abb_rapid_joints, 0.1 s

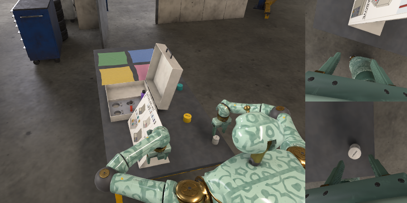R joints 96 38 -107 78 -112 86 -166, 557 -255 102, -1 0 -100, 1 -100 0, 64. L joints 88 59 -78 131 116 -113 108, 404 231 214, 18 0 -98, -1 -100 0, 79. Torso joints 333. Base. Camera -281 508 1160, 74 -27 -61, -33 -94 1
T_ROB_R: MoveAbsJ [95.6,37.5,-107.0,77.6,-111.7,86.2,-165.8], vmax, fine, tool0;
T_ROB_R: g_MoveTo 64.1;
T_ROB_L: MoveAbsJ [87.6,59.0,-77.8,131.4,116.3,-113.3,107.5], vmax, fine, tool0;
T_ROB_L: g_MoveTo 79.3;
Set_torso [333.0];
Set_base [0.0,0.0,0.0];

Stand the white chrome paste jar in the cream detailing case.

T_ROB_R: MoveAbsJ [94.8,37.1,-106.9,76.7,-111.9,85.2,-165.7], vmax, fine, tool0;
T_ROB_L: MoveAbsJ [87.5,59.0,-77.8,131.4,116.3,-113.2,107.5], vmax, fine, tool0;
Set_base [0.1,-0.1,0.0];
